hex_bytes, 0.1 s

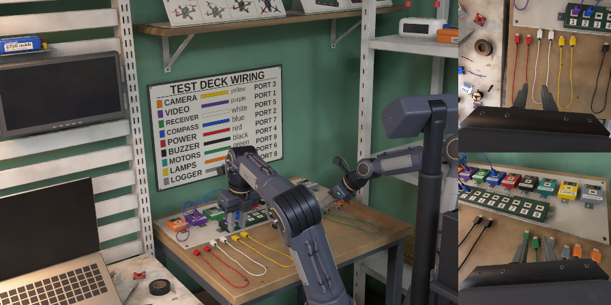R 297 775 1729, -59 69 41, 56 0 83, 27. L -10 692 1406, -11 98 18, 85 0 53, 27. Base. Camera 821, -1 32 95, 100 5 0

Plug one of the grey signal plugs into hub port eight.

7C78048448077FA807C23800800800800800800C13800800800
